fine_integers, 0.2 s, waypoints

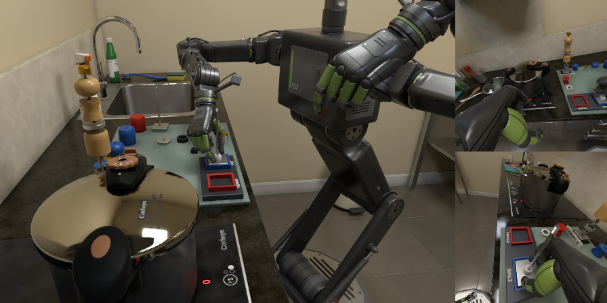R 390 7 57, -25 24 -94, 80 60 -6, 20, tips 15 22 124, 15 71 126, 7 43 72, -10 40 63, -22 39 56. L 334 370 300, 0 -38 -93, -100 0 0, 32, tips 15 -14 124, 15 -78 125, 6 -44 74, -10 -40 66, -21 -39 60. Base. Camera 747 791 487, -40 -80 -44, -89 45 0
38982,746,5709,-12616,-24946,-1445,1960,1463,2249,12401,1526,7135,12558,651,4282,7236,-980,4000,6287,-2150,3918,5607,33437,37047,30038,20081,-20153,3956,3169,1522,-1426,12446,1538,-7823,12533,557,-4368,7411,-969,-4009,6576,-2091,-3923,5971,0,0,0

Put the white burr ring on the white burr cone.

38983,743,5759,-12619,-24945,-1445,2005,1476,2184,12414,1524,7107,12558,648,4331,7359,-985,4015,6592,-2131,3919,5742,33426,37029,30047,20084,-20161,3963,1563,1571,-2167,12341,1588,-7065,12427,639,-4324,7243,-971,-4010,6413,-2079,-3923,5880,16,18,5
